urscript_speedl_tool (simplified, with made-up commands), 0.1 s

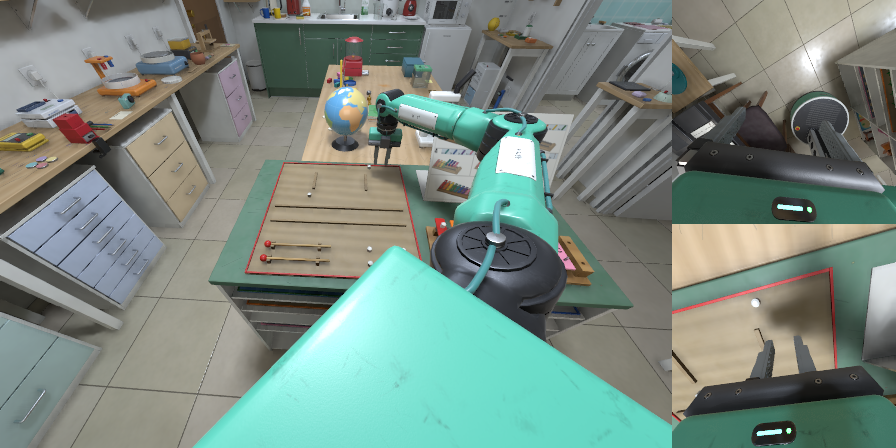R 172 498 765, 0 100 -1, 99 0 -11, 29. L -589 261 -133, 0 100 0, 69 0 72, 110. Base. Head -46 48. Camera 579, 0 75 67, 100 0 0

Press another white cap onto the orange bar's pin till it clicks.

right: speedl(in_tool([0.159, -0.093, 0.047, 0.03, 0.04, 0.01]), a=5)
right: rq_move(187)
left: speedl(in_tool([0.000, 0.000, 0.000, 0.00, 0.00, 0.00]), a=5)
left: rq_move(0)
set_base([0.000, 0.000, 0.00])
set_head([0.00, 0.00])
